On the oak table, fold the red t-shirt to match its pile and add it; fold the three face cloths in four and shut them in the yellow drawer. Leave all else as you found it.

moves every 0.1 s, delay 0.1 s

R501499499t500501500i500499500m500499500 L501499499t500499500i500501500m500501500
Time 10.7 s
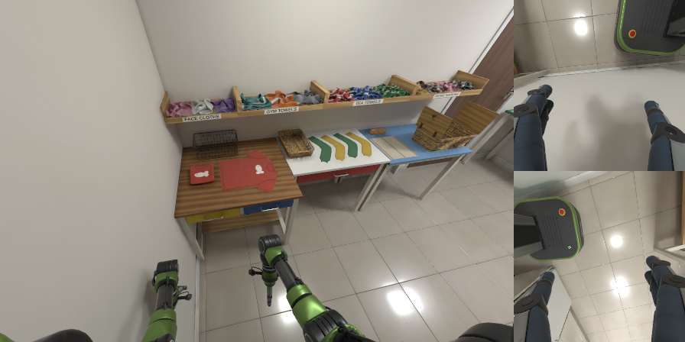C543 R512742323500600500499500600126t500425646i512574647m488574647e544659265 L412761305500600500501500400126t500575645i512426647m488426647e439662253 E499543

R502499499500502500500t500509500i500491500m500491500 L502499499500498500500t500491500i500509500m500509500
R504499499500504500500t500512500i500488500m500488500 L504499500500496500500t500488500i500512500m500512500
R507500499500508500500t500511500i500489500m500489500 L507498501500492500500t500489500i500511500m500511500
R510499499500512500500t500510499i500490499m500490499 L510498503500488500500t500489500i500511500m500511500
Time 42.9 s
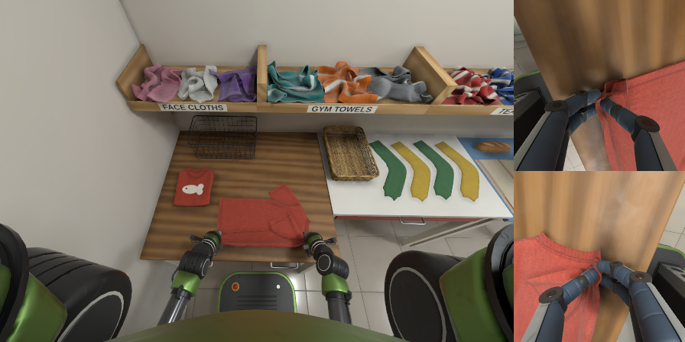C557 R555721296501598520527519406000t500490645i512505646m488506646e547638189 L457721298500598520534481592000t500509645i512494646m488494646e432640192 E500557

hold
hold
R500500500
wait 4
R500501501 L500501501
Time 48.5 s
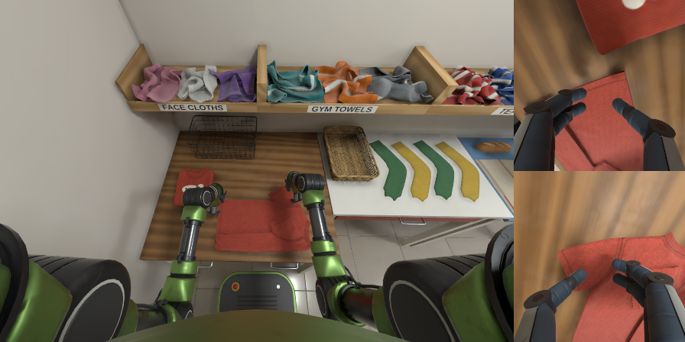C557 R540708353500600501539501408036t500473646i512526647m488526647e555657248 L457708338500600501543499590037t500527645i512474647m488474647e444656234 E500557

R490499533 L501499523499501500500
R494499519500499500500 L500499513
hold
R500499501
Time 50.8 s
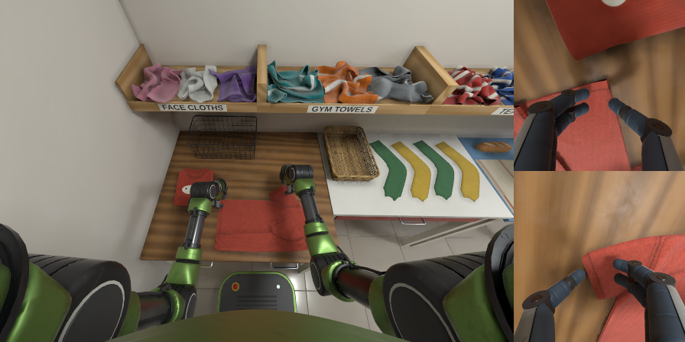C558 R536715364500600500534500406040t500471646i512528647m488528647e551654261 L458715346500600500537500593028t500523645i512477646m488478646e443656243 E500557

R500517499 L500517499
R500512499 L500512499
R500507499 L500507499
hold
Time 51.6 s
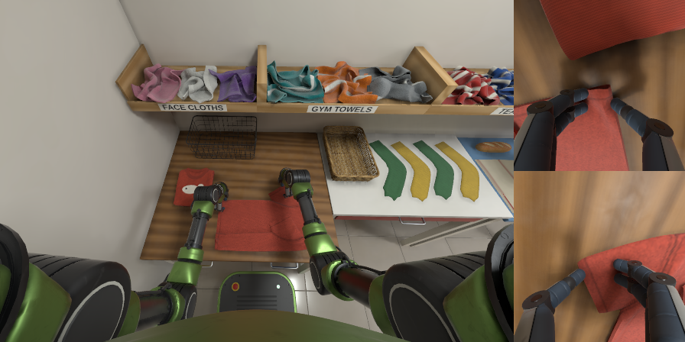C557 R536723365500600500532500405040t500471646i512528646m488528646e553655264 L459723346500600500534500594031t500525645i512476646m488477646e445657244 E500557

Rt500505500
Rt500505500 Lt500496500
Rt500505500i500495500m500495500 Lt500496500i500504500m500504500
Rt500505500i500494500m500494500 Lt500496500i500504500m500504500
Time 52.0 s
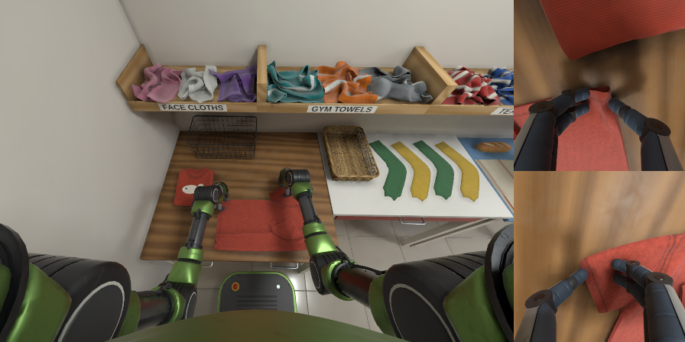C557 R536723365500600500532500405034t500475646i512526647m488526647e553655264 L459723346500600500534500594025t500521645i512479646m488479646e445657245 E500557

Rt500505500 Lt500496500
Rt500505500i500494500m500495500 Lt500496500i500503500m500504500
Rt500505500i500495500m500495500 Lt500496500i500503501m500504501
Rt500505500i500495500m500495500 Lt500496500i500503501
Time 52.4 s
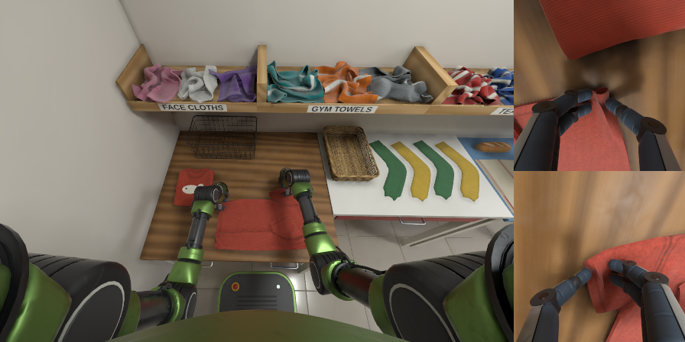C557 R536723365500600500532500405024t500480646i512521647m488521646e553655264 L459723346500600500534500594017t500517645i512482646m488483646e445657245 E500557

Rt500505500i500495500m500495500 Lt500496500i500503501m500504501
Rt500505500i500495500m500496500 Lt500496500i500504500m500505500
Rt500505500i500495500m500496500 Lt500495500i500504500m500505500
Rt500505500i500496500m500496500 Lt500495500i500504500m500505500
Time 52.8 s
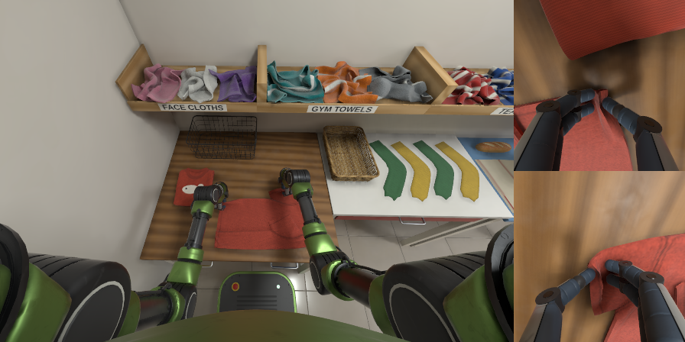C557 R536723365500600500532500405013t500486646i512516646m488516646e553655264 L459723346500600500534500594009t500512645i512486646m488487647e445657245 E500557

Rt500505500i500496501m500496501 Lt500495500i500504500m500504500
Rt500505500i500496501m500496501 Lt500495500m500504500
Rt500505500i500496501m500496501 Lt500495500i500504501m500504500
Rt500506500i500495500m500495500 Lt500494499m500505500
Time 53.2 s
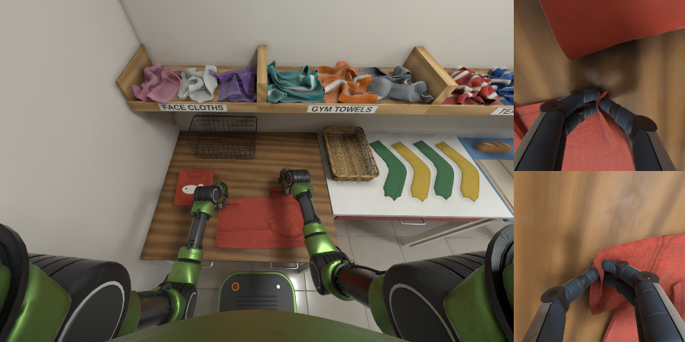C557 R536723365500600500532500405003t500491646i512512647m488512647e553655263 L459723346500600500534500594001t500508646i512490646m488491646e445657244 E500557

Rt500506500i500494500m500495500 Lt500498499i500504500m500501500
Ri500494500m500494500 Lt500497499i500501500
Rt500502499i500499500m500494500 Lt500485493i500510496m500510496
Ri500499499m500496499 Lt500475485i500518491m500519491
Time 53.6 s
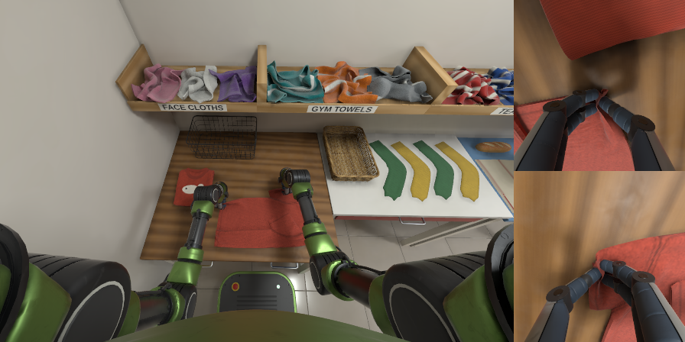C557 R536723365500600501532500405000t500494647i512509648m488509647e553655264 L459723346500600500534500594000t500508647i512491647m488491647e445657245 E500557

Rt500516492i500488495m500489495 Lt500468478i500524487m500525486
Rt500527484i500479490m500481490
Rt500534477i500473486m500475486 Lm500524487
Lt500470480
Rt500532478
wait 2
R501499498 L500500499501500500500
R501495498 L500499499
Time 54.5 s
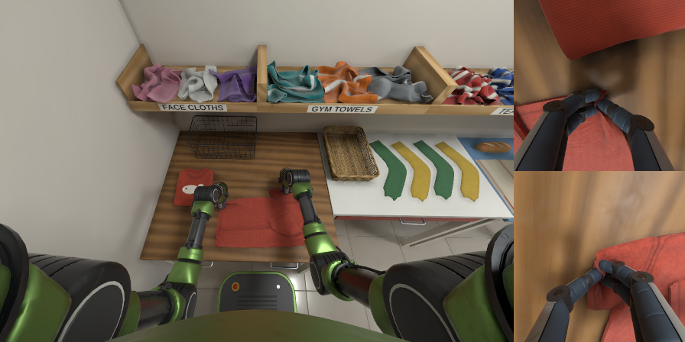C557 R536723365500600501532500405000t500496646i512507647m488507647e553655263 L459723346500600500534500594000t500505645i512492646m488493646e445657244 E500557

R500490497501500500500 L500496498502500500500
R500484496503500500500 L500494497503500500500
R500480494503500500500 L500492496505500500500
R500478492503500500500 L500491496505500500500
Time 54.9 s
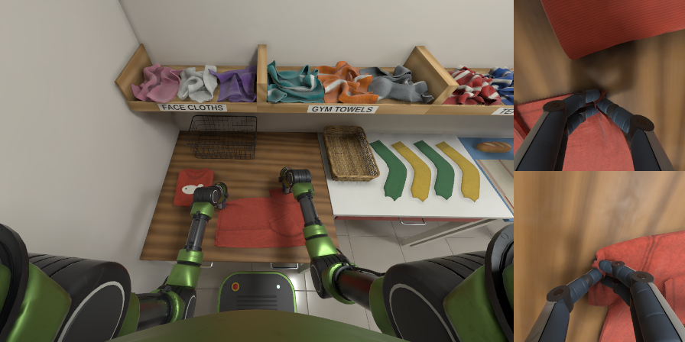C558 R535718363500600502531502405000t500496646i512507647m488507647e551654260 L458721345500600503534497594000t500505645i512492646m488493646e443656242 E500557

R500478490503500500500 L500491496505500500500
R500479487503500500500 L500492496505500500500
R500480485504500500500 L500493495505500500500
R500482483504500500500 L500494494505500500500
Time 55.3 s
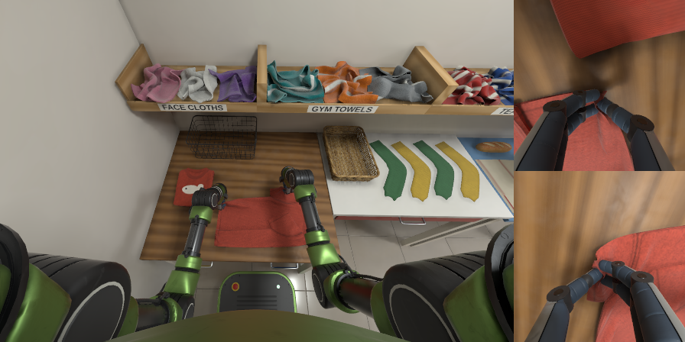C557 R536712360500600506532506405000t500496646i512507647m488507647e553656256 L459719344500600509534492594000t500505645i512492646m488493646e444656238 E500557

R500483481503500500500 L500493494505500499500
R500485480503500500500 L500494493504500499500
R499486479503500500500 L499494493504500500500
R499487479503500500500 L499495493504500500500
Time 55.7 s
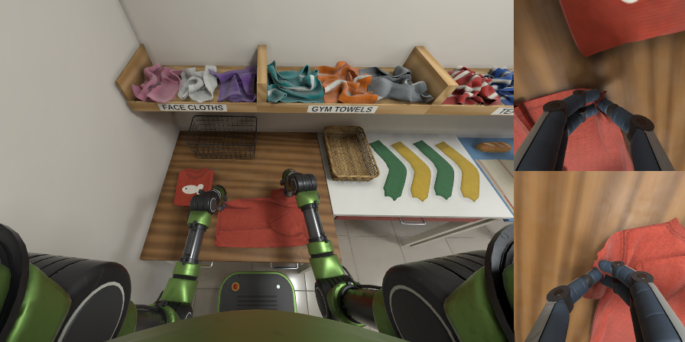C557 R536706354500599510532510406000t500496646i512507647m488507647e555657248 L459717343501599514533486593000t500505645i512492646m488493646e444656233 E500557

R500489478503500500500 L500496492505500500500
R500491477503500500500 L500496493505500500500
R500492476503500500500 L500497492504500500500
R500493476503500500500 L500497492504500500500
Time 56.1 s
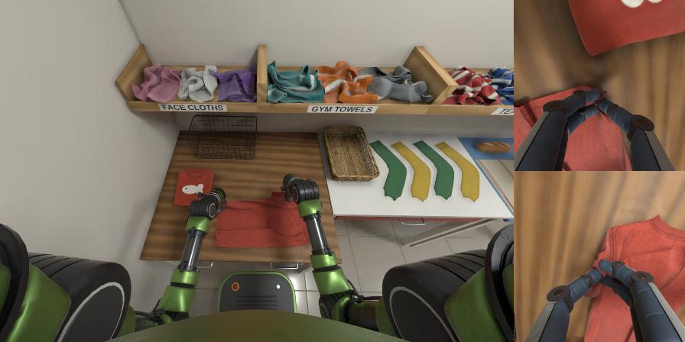C557 R536702347500599514532513406000t500496646i512507647m488507647e556656239 L459715340500598520533481592000t500505645i512492646m488493646e443655228 E500557

R500495476503500500500 L500498492504500500500
R500497475 L500499492505500500500
R500499475503500500500 L500499492505500500500
R500500475503500500500 L500500491504500500500
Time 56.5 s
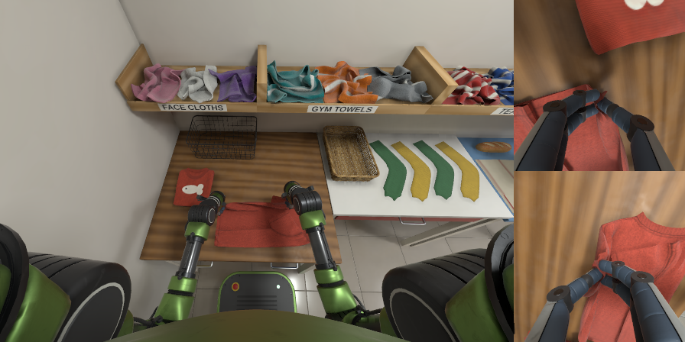C557 R536700339500598517532516407000t500496646i512507647m488507647e558655229 L458715338500597525533476591000t500505645i512492646m488493646e442654224 E500557

R500502475503500500500 L500499492504500500500
R501503475503499500500 L500500492504500500500
R502503477 L499500492505500500500
R501503484502499500500 L499501493505500500500
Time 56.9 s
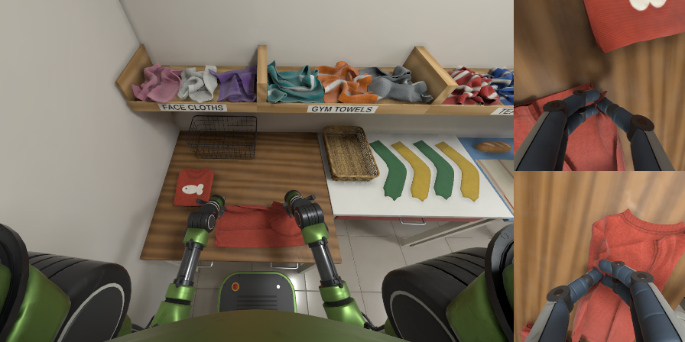C557 R536701330500598521532520408000t500496646i512507647m488507647e561653219 L458715336500596530533472590000t500505645i512492646m488493646e442653219 E500557

L500501494
hold
hold
hold
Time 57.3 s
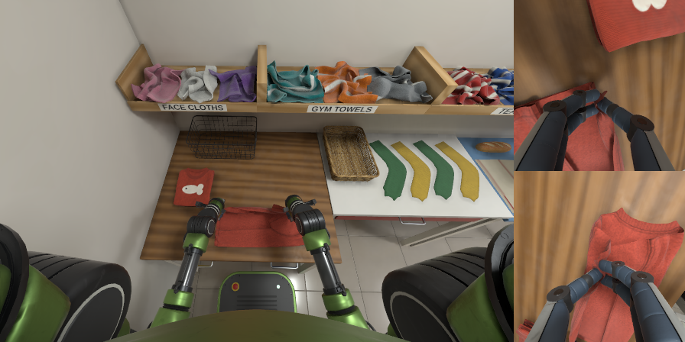C557 R536702328500597523533521408000t500496646i512507647m488507647e562652215 L458715335500594533533469589000t500505645i512492646m488493646e441652216 E500557

hold
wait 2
R500500496500499500500 L499501499501500500500
R500502493501498500500 L499501498
R500504489502496499500 L500502497502500500500
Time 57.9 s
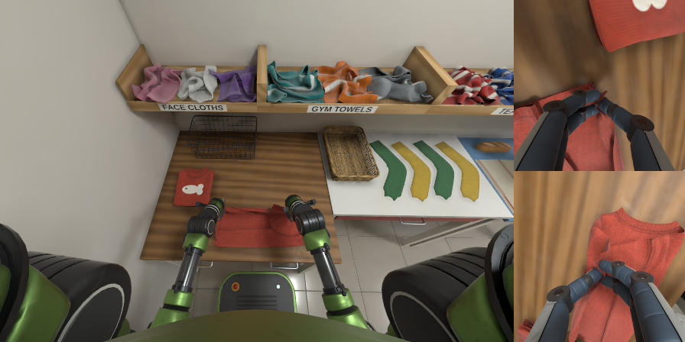C557 R536702327500597522533521408000t500496646i512507647m488507647e562652215 L458715334500594533533468589000t500505645i512492646m488493646e441652216 E500557

R500507486503494498500 L500502496503500500500
R500509484503492498500 L500503496504500500500
R499511483503491498500 L499503496504500500500
R499513483503491497500 L500504496504500500500
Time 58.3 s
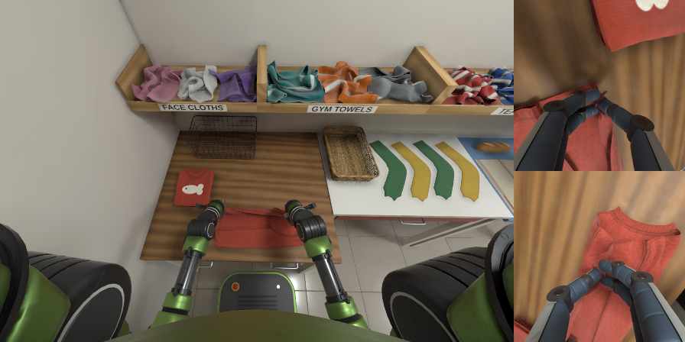C557 R536704323500597525539523411000t500496646i512507647m488507647e564650210 L458716333501593536533466588000t500505645i512492646m488493646e441652214 E500557

R499514484504491497500 L500505495504500500500
R500514486504492498500 L500505495504500500500
R500515487503494498500 L500505496504500500500
R500516489503495498500 L500505497505500500500
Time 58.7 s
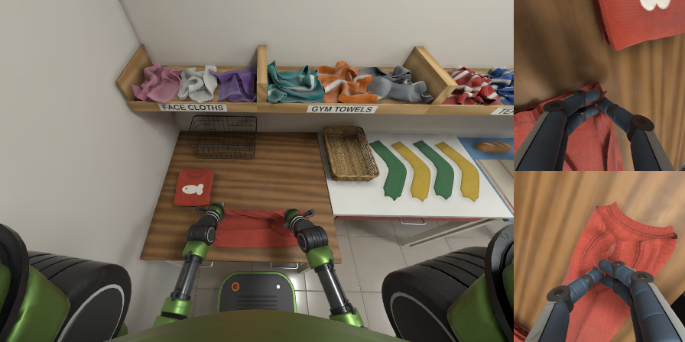C557 R535709318500596529550525417000t500496646i512507647m488507647e566647204 L458718332501591540533462586000t500505645i512492646m488493646e440651212 E500557

R499517490502495498500 L500506497505500499500
R499518491502495499500 L500506497504500500500
R499516493502496499500 L500505497503500500500
R500514494502497499500 L500504498503500500500
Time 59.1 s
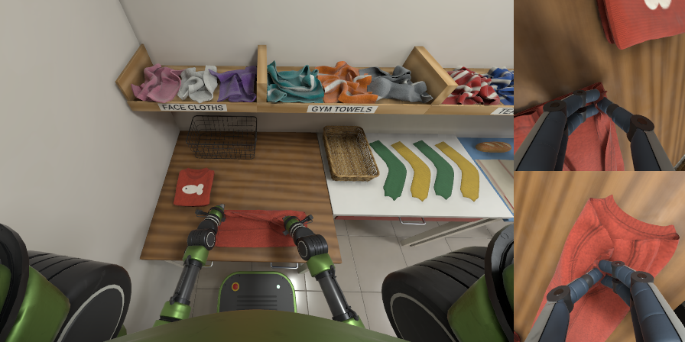C557 R535715314500595532555526421000t500496646i512507647m488507647e567646202 L458720331501589545533457584000t500505645i512492646m488493646e440650210 E500557

R500510496 L500503498
R500506497501498499500
hold
hold
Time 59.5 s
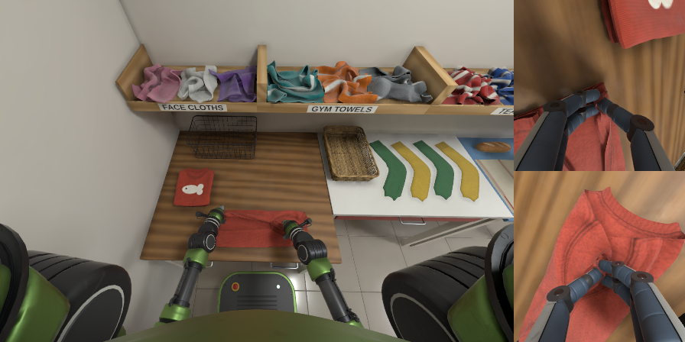C557 R535719313501594534558527423000t500496646i512507647m488507647e567645201 L458721331501588548533455583000t500505645i512492646m488493646e439650210 E500557

hold
R500500500t500531479m500476487 Lt500471480i500522488m500522488
Rt500520486i500484491m500485491 Lt500481488i500514493m500514493
Rt500498496i500502497m500502497 Lt500502497i500498499m500497499
R500500500t500482500i500514500m500514500 Lt500517500i500486501m500485501
Rt500479501i500517501m500517501 Lt500520500i500484501m500482501
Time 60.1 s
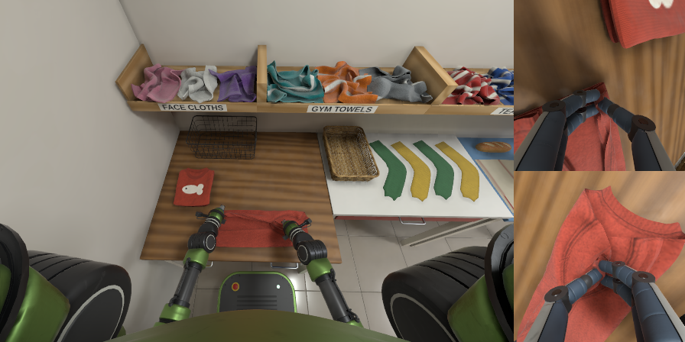C557 R535719313501594534559527424000t500495644i512508645m488508645e567645201 L458721331501588548533455583000t500507644i512492645m488493645e439650210 E500557

Rt500480502i500516502m500516502 Lt500519501i500484501m500483501
Rt500491500i500508500m500507500 Lt500508501i500493501m500492501
Rt500498500i500502500m500502500
hold
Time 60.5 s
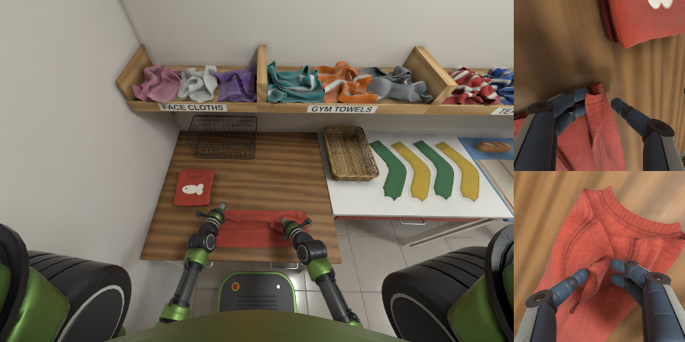C557 R535719313501594534559527424032t500475645i512524647m488524646e567645201 L458721331501588548533455583031t500525645i512476646m488478646e439650210 E500557

Lt500499500i500501500m500496501
R500499499t500502500i500498500m500498500 L500500499
Rt500506498i500495499m500495499
R500498499 L500499499m500495501
R500497499t500504499 L500498499
R500496498t500501500i500499500m500499500 L500496498
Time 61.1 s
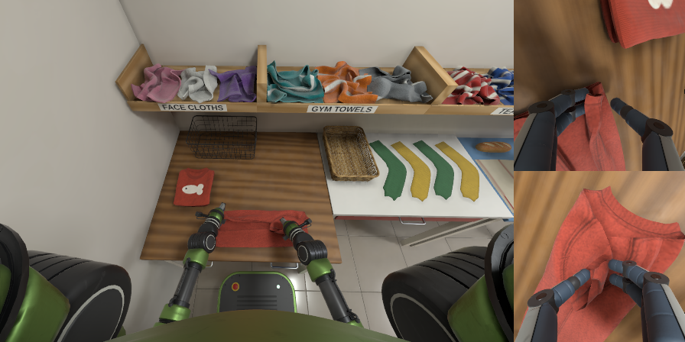C557 R535719312501594534559527424024t500480644i512520646m488520646e567645201 L458720331501588548533455583030t500525645i512477647m488478646e439650209 E500557

R500495497t500499501 L500495497m500496501
R499494497 L500494497
R499495498 L500495498m500501500
Rt500496501i500504501m500504501 Lm500503500
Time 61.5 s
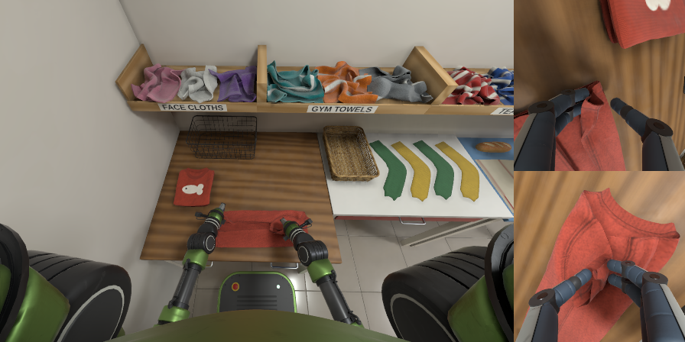C557 R535717312501594534559527424022t500480645i512519646m488519646e568645200 L458719330501588548533455583032t500525645i512477647m488474647e439649208 E500557

hold
hold
hold
hold
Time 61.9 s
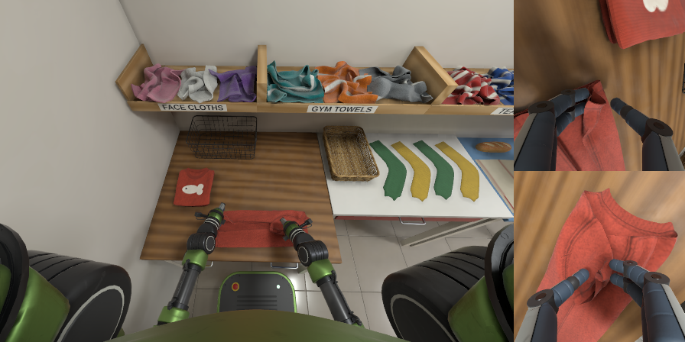C557 R535717311501594534559527424029t500476646i512523647m488523647e568644200 L458718330501588548533455583031t500525645i512477647m488477647e439649208 E500557

R501496499499500500500t500496500i500504500m500504500 L500495499498501501500t500504500i500496500m500496500
R501490498498499500500t500493500i500507500m500507500 L500489498496503501500t500507500i500493500m500493500
R502483498496498500500t500493500 L501481497492505502500t500506500
R504479497494497499500 L502477496489506502500
R507478498494497499500 L502475496487508503500
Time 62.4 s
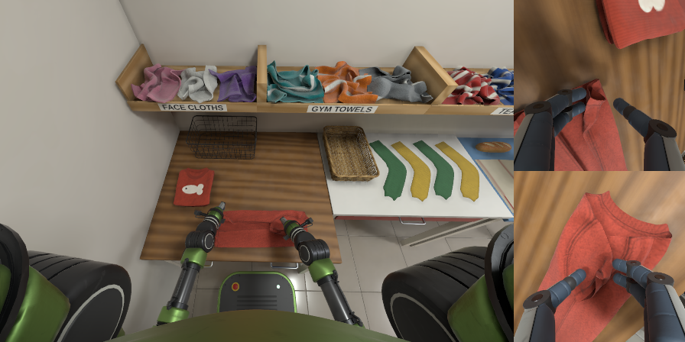C557 R535714311500595532559526424040t500471646i512528647m488528647e567644199 L458715329501590544536459584041t500530646i512472647m488472647e439649208 E500557

R509479499494496499500 L502477495487509504500
R512481500496495499500 L503480495489512504500
R515483501497494498500 L505484495492515503500
R519486501499494498500 L506486495494517503500
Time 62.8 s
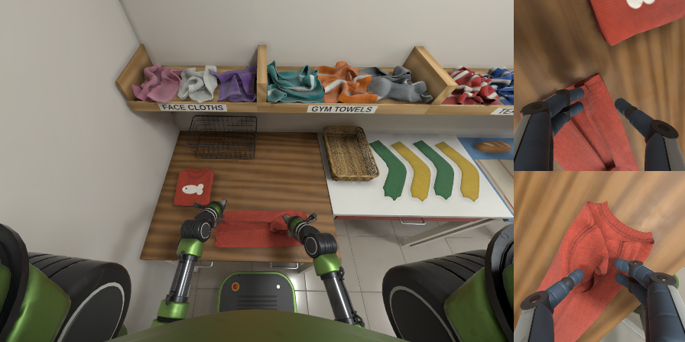C557 R538706310500597525563520425044t500469646i512530647m488530647e562644198 L459707327501595530547473584044t500531646i512470647m488470647e441650210 E500557

R523487502500493498500 L507488495494518503500
R528488503500493499500 L508489495494518502500
R529489504500494499500 L508490496494517502500
R521492503500496499500 L509491496494517502500
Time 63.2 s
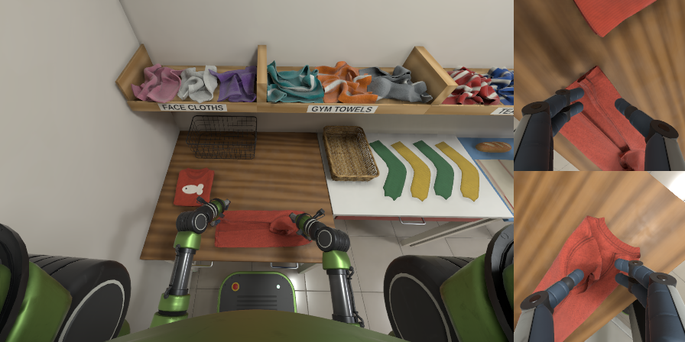C557 R546702311500597525569518430044t500469646i512530647m488530647e552645199 L462703325503598522564481574044t500531646i512470647m488470647e443651214 E500557

R511496501 L510491497495516502500
L507494497496512502500
L504497498498506501500
hold
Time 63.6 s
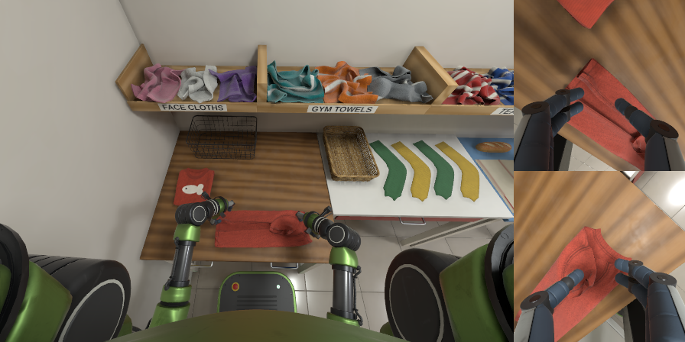C557 R552700311500597525572517433044t500469646i512530647m488530647e546646202 L465700323504599515578488561044t500531646i512470647m488470647e443653218 E500557

hold
R500500500
R500500501t500505500i500495500m500495500 L501500499t500496500i500505500m500505500
R500500504499498500500t500505499i500496499m500496499 L505500498500502500500t500495500m500506500
R501501509497495500500t500515496i500488497m500489497 L511500496500504501500t500497499i500503499m500503499
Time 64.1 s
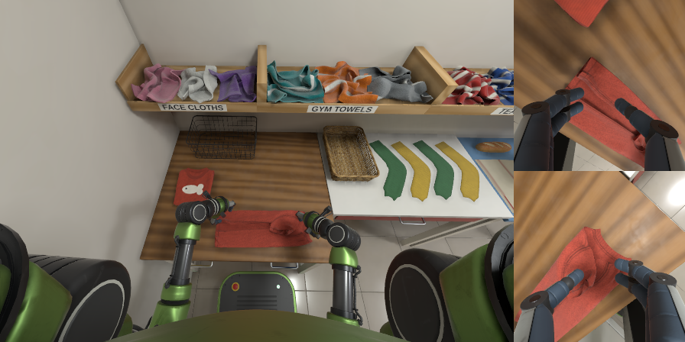C557 R552700312500597525572517433043t500469646i512529647m488529647e546646202 L465700323504599515579488560043t500530646i512471647m488470647e443653219 E500557

R501501516495492499500t500503499i500497499m500497499 L520500493500507501500t500488497i500509498m500510498
R502502521494489499500t500511497i500491498m500491498 L527500491499510502500t500496499i500503499m500504499
R502502526493486498500t500495502i500503501m500502501 L533500489499512502500t500491498i500507499m500508498
R503503528492484498500 L537500488499514503500t500504502i500497501m500497501
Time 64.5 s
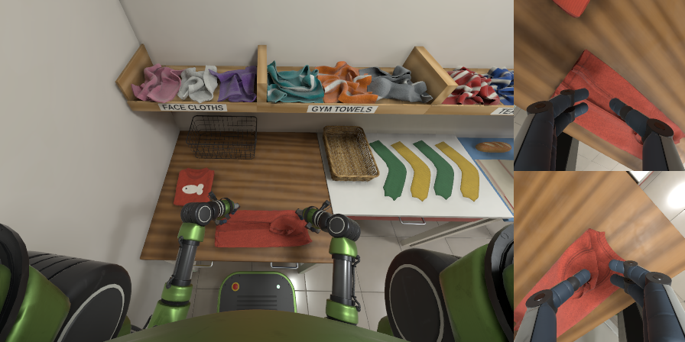C557 R552700317499598520578513438026t500479644i512522645m488522645e548650210 L471700321503599514583489554026t500521644i512478646m488479646e441653219 E500557

R502502528491483498500m500504502 L539500487499514502500i500497501
R502502525491483499500 L540500487499515502500t500506502
R502502522491483499500 L540500488499515502500
R502503519492483499500 L541500488498515502500
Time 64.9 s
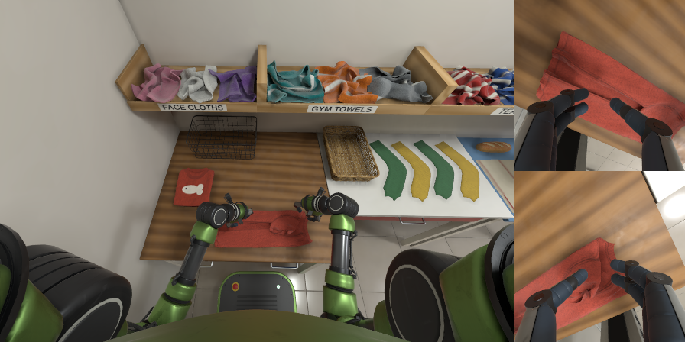C557 R553701326498600510589506454032t500475645i512524646m488524647e552655228 L484700317502599513592493539031t500524645i512476646m488477647e436654223 E500557

R501503515492483498500 L541500488498514503500
R500503511492484498500 L541500489499514502500
R500503506493486499500 L542501488499512502500
R500504502494489500500 L542501488499510501500
